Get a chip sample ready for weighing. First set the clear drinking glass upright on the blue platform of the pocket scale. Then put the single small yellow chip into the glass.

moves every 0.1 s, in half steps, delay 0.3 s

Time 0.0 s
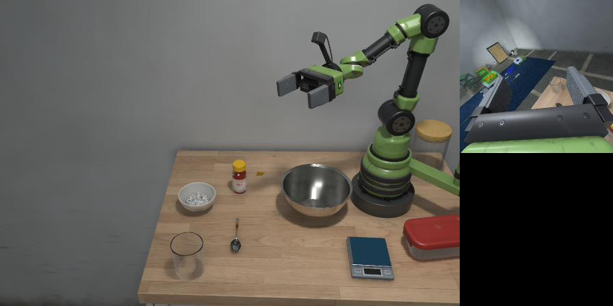C534 R532621484419507441442511581094

hold
R487514493
R468536483502500499500
R448562471504500495500
R434580465508500494500
R426592460511502492500
R424598459515502490500
R423600458517502489500
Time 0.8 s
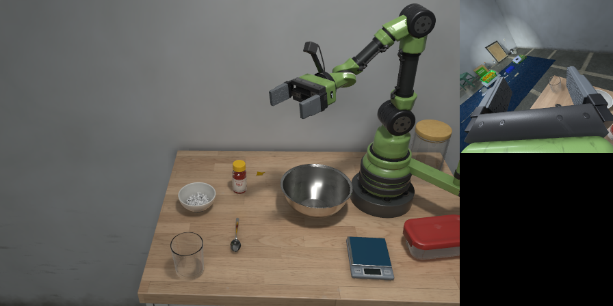C534 R526627481419509441442511581094

R424598459516500487500
R424600459514500488500
R424600459514500488500
R425600458514500488500
R426600460516500487500
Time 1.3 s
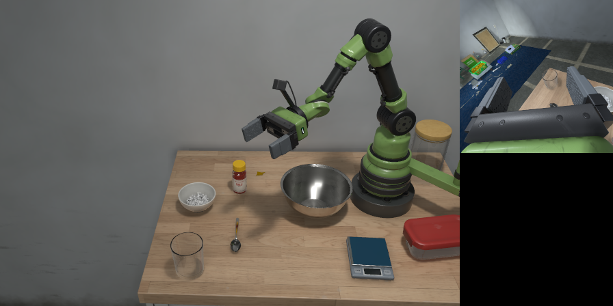C534 R510648472420521443444507582094

R426600460516500487500
R426600460516500487500
R426598463514502488500
R427598462512500489500
R434590465510500493500
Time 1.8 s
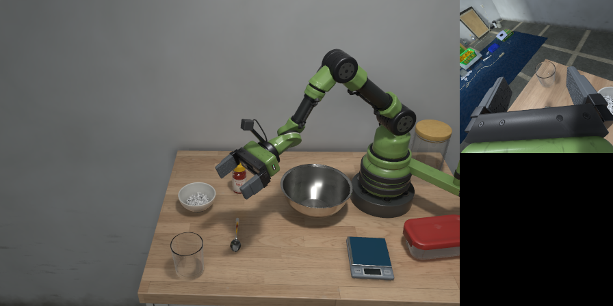C534 R495667464423533446444503583094

R440580469508500494500
R457558480
R475532488
hold
hold
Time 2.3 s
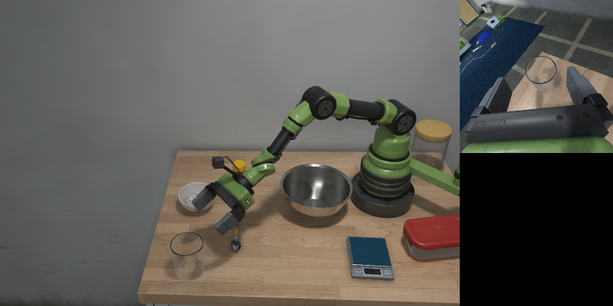C534 R480687456425543449444500583094

hold
R497502499
R482522492500502500500
R465546482
R456562474500504500500
R458564473
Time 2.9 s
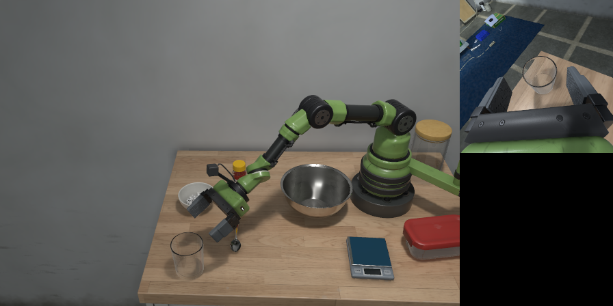C534 R477692455426544450444500583094

R466552480
R476538485
R482524492
hold
hold
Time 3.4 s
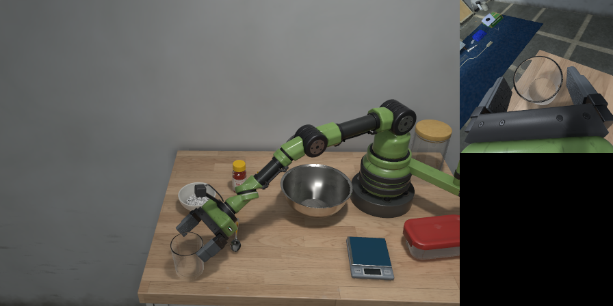C534 R469703450425544451445500584094

hold
hold
hold
R500500500500500500479
hold
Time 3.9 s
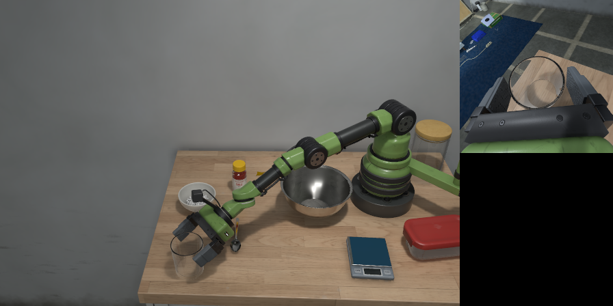C534 R467706449425544451446500584094

hold
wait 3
R500476500500500500490
R504452498
R512430498
R525428500
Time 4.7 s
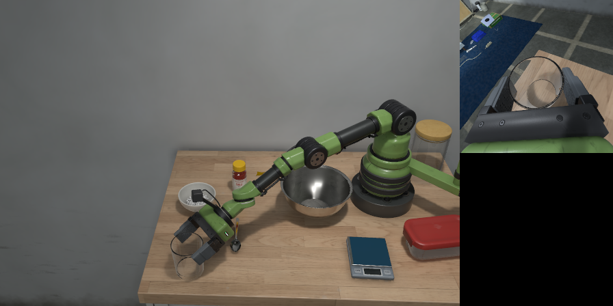C534 R467706449425544451446500584079

R540438503
R555450505
R570466503
R582478504
R593488504
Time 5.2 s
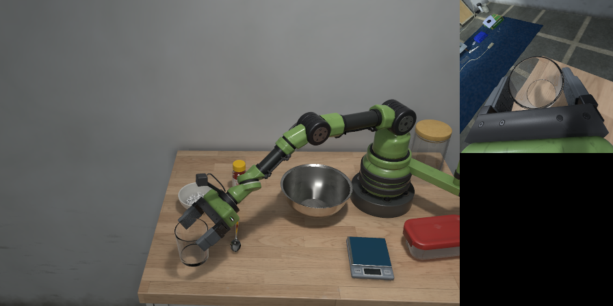C534 R472693449425544451446500584079

R603494506
R612498506500504500500
R621498505500508500500
R626498507500518500500
R630498510500526500500
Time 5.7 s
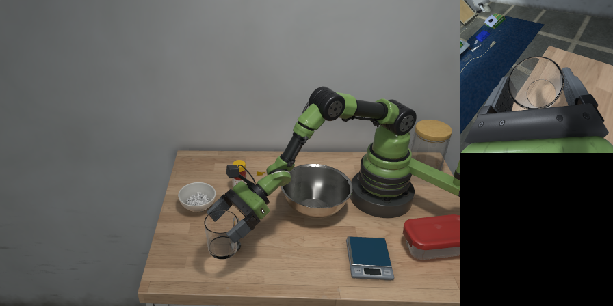C534 R491689450424544452446500584079

R631500511500532500500
R631500511500532500500
R629500512500534500500
R629500512498534501500
R629502512498534501500
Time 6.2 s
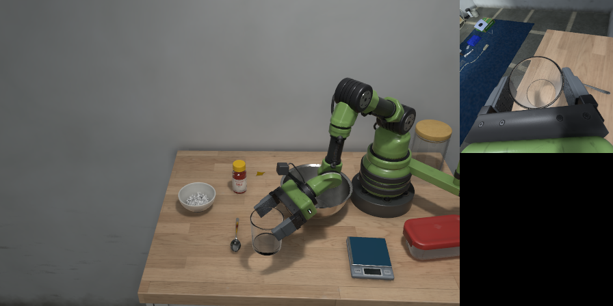C534 R518689452417544465461500592079

R631502511498534501500
R631502511500534500500
R634504512500534500500
R634506512500534500500
R631510511497532499500
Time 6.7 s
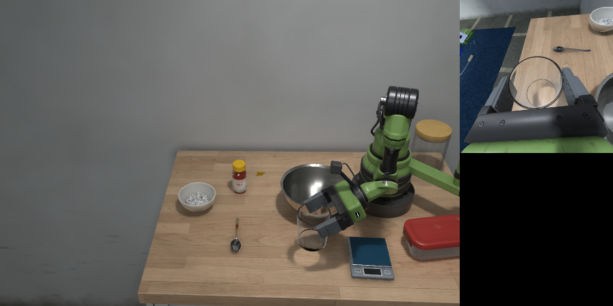C534 R546689455411544487485500599079

R620522508497528499500
R604534508497520499500
R573546504500512500500
R544548501
R520538499
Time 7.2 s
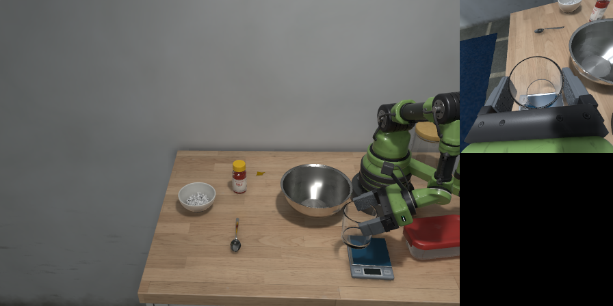C534 R574691458410544508509500600079

hold
hold
hold
hold
R500508500
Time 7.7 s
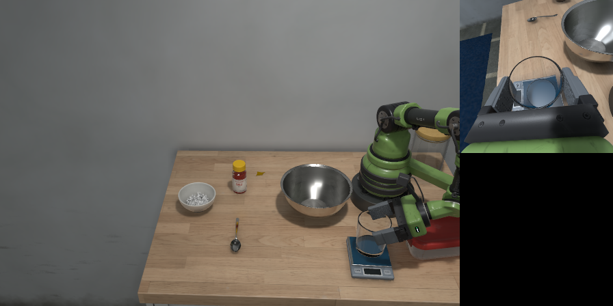C534 R581698459411544511512499599079

R500514500
R500516500
R500512500
hold
hold
hold
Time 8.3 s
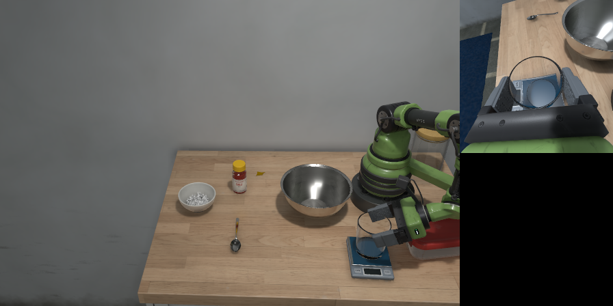C534 R581700458411544511512499599079

R500500500
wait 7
R500500500500500500515
hold
hold
hold
R500494500
R502468499496498497500
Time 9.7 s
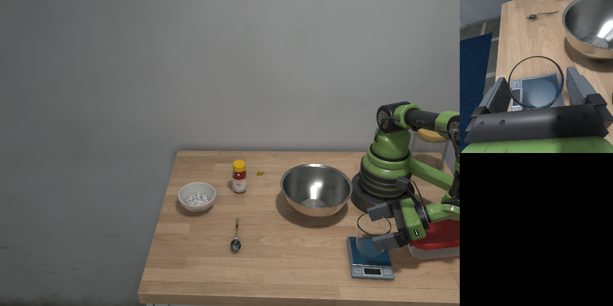C534 R581701458411544511512500599093

R500438500493496495500
R489410501486496491500
R468402508485496490500
R433422520491498491500
R405450530498500492500
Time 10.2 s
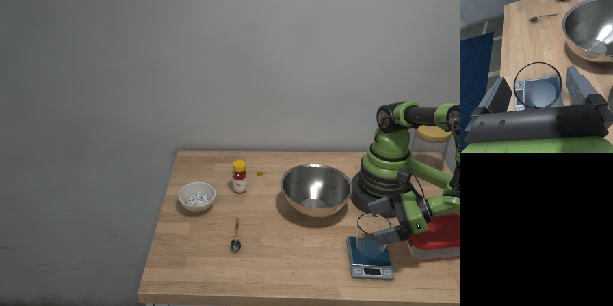C534 R581696458411545509511501599094

R386476536503498489500
R380490539502496487500
R380498542499496485500
R380500546494498485500
R383502553492500486500
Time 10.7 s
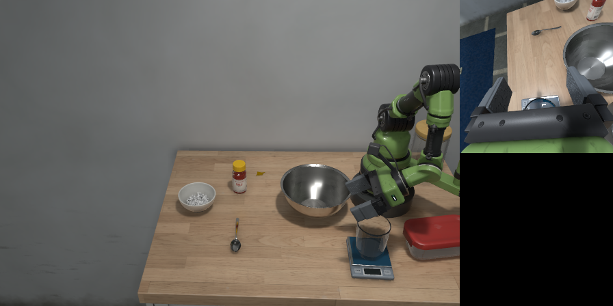C534 R564682463416553505509505599094

R389502564491500487460
R398504577491502487460
R410506591493502488460
R423508602493504488475
R435510612495504487500
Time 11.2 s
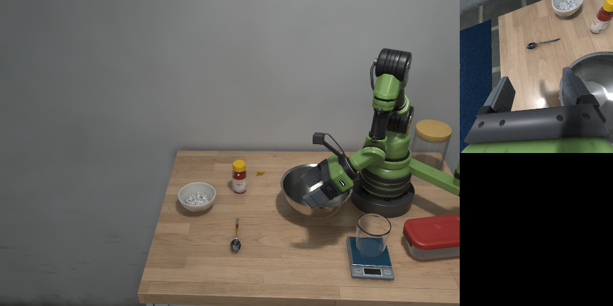C534 R539682474422563501509509599071

R446512620497504486500
R457512623497504486500
R466512627500504487500
R474512630500504487500
R480514631504502486500
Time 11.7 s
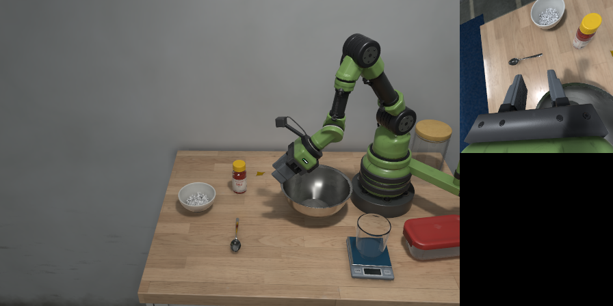C534 R524684496429570500512512599035

R482516632507500487500
R482522632510498485500
R483532629512494484500
R484554618515488481500
R485576603515484476500
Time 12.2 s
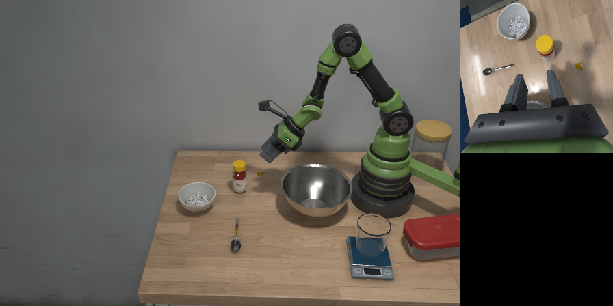C534 R519686521435576501514511598035

R487596577512484475500
R488604554507488476500
R491600530503494480500
R493584517499498485500
R496554509
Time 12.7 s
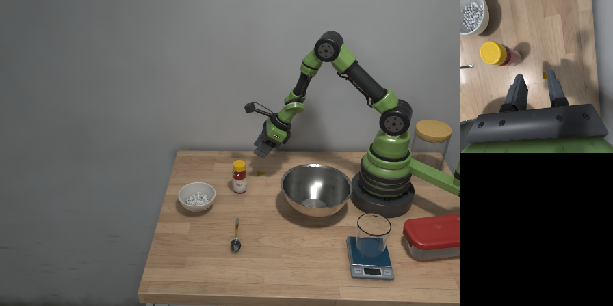C534 R515701545448586502505500600035

R497526504
hold
hold
R500504500
R497520499500496500500
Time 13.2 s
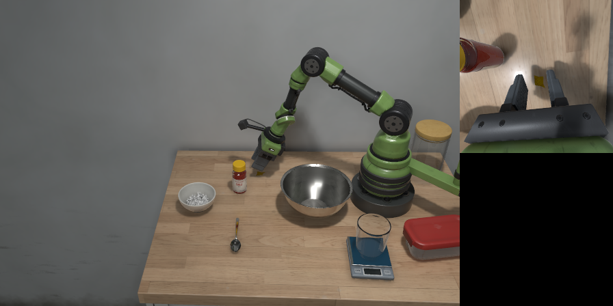C534 R514714548456590501503500600035

R494536501500494500500
R494542501500494500500
R498536501
R500522500
hold
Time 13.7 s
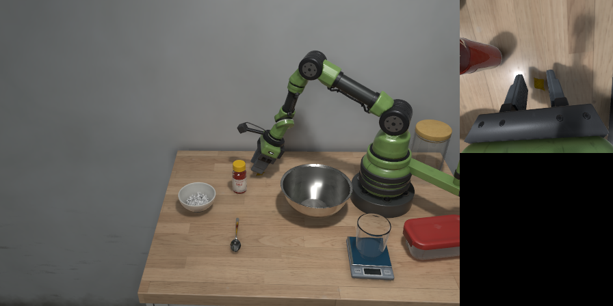C534 R513718548456590500501500600035

hold
hold
R500500500500500500485
hold
hold
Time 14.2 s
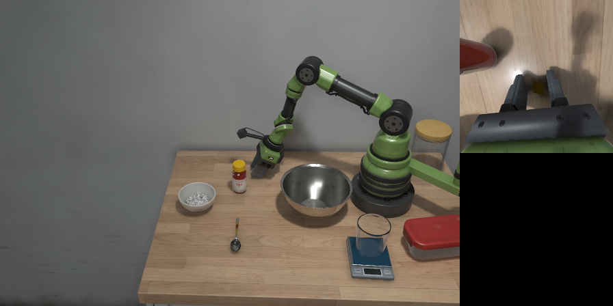C534 R513722548456590500500500600035

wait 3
R500476500501500502500
R497448499503500505500
R498412496504502512500
R499392489503502514500
R505384470501500518500
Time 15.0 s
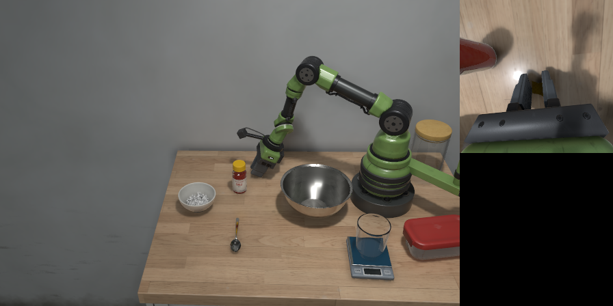C534 R513721548456590500500500600021

R510390447497496520500
R516408421493492520500
R521426400487486518500
R527446386484480513500
R529462376484476509500
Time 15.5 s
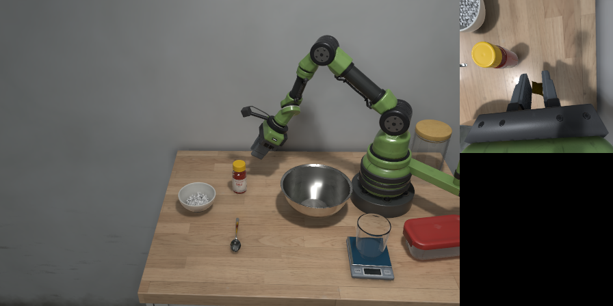C534 R514699544446584501500498600021

R533478371485472506500
R536488369485472501500
R545494372486474496500
R554498376490476490500
R566502383497480481500
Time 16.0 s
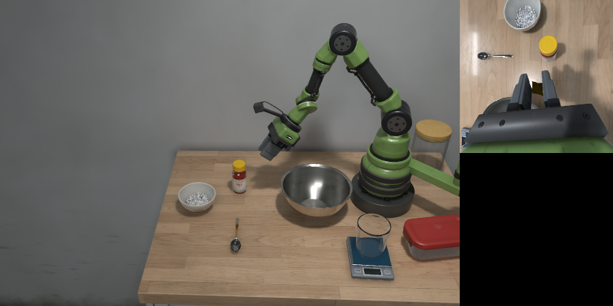C534 R518688523439579488488506599021

R576506389504484473500
R586508397509490466500
R593508402512492464500
R598510409514492463500
R604512415516492462500
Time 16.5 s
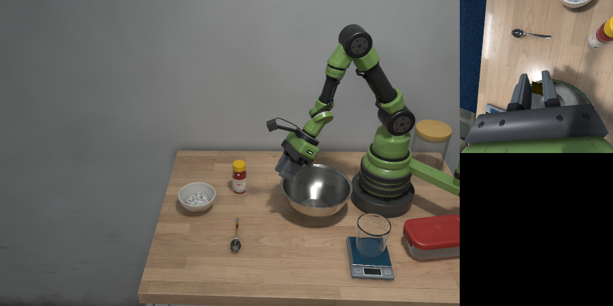C534 R531687495449582473472514595021

R605512421519494463500
R608514426520496465500
R611514431520496466500
R613514435521494468500
R607512442522492473500
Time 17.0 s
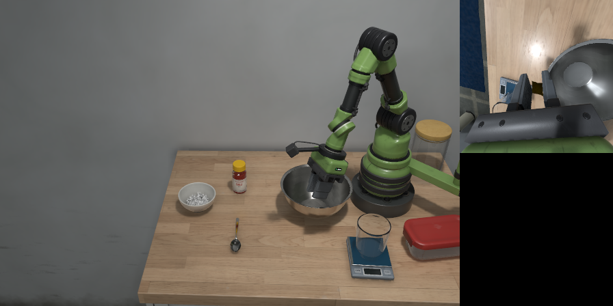C534 R551688476474595481470511595021

R598510450519488476500
R582510458514484483500
R564508468509482488500
R541504480
R519502490501492497500
